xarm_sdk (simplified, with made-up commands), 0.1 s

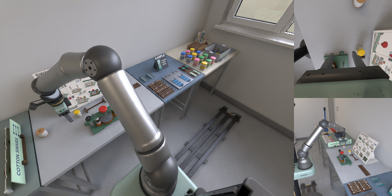R 562 198 122, 0 0 -100, 100 0 0, 59. Base. Camera -6 99 675, 53 -43 -73, -64 -77 0
arm.set_servo_cartesian([561.8, 197.6, 122.3, -179.9, 0.0, 89.9])
arm.set_gripper_position(456)
base.move(0.0, 0.0, 0.0)

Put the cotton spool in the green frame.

arm.set_servo_cartesian([581.7, 242.2, 111.3, -180.0, -0.2, 89.9])
